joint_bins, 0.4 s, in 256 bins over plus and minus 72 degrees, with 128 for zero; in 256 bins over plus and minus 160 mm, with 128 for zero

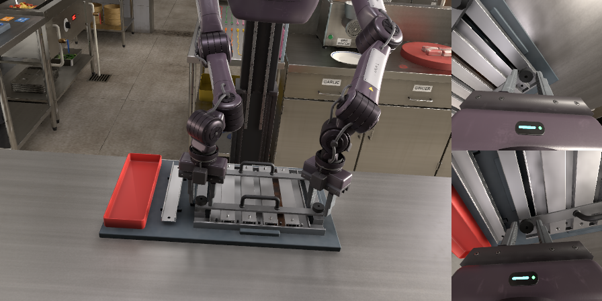R joints 33 -12 -1 49 52 -78 144, 579 -165 66, 0 0 -100, 15 99 0, 39. L joints 59 11 -70 37 -71 -28 -118, 578 135 67, 0 0 -100, 68 73 0, 39. Torso joints 905. Base. Camera 1433 -131 739, -85 2 -52, -2 100 7

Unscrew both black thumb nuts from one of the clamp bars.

121 135 121 139 97 119 91 1 123 127 145 127 127 114 190 0 128 128 128 128
